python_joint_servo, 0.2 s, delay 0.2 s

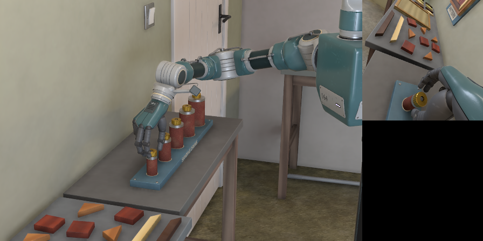R joints 62 52 -62 103 69 -62 9, 571 -136 96, 0 1 -100, 79 61 0, 42, tips 15 18 124, 24 75 125, 7 75 125, -10 40 66, -21 39 59. Torso joints 665. Base. Camera 896 1414 752, -24 -91 -34, -97 25 0
arm.servo_j([1.082, 0.913, -1.084, 1.802, 1.212, -1.078, 0.156])
arm.gripper.move(0.042)
arm.move_thumb(0.015, 0.018, 0.124)
arm.move_index(0.024, 0.075, 0.125)
arm.move_middle(0.007, 0.075, 0.125)
arm.move_ring(-0.010, 0.040, 0.066)
arm.move_little(-0.021, 0.039, 0.059)
torso.move(0.665)
base.move(0.000, 0.000, 0.000)

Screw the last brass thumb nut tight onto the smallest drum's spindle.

arm.servo_j([1.085, 0.908, -1.080, 1.776, 1.262, -1.073, 0.074])
arm.gripper.move(0.037)
arm.move_thumb(0.015, 0.023, 0.124)
arm.move_index(0.024, 0.071, 0.125)
arm.move_middle(0.007, 0.070, 0.125)
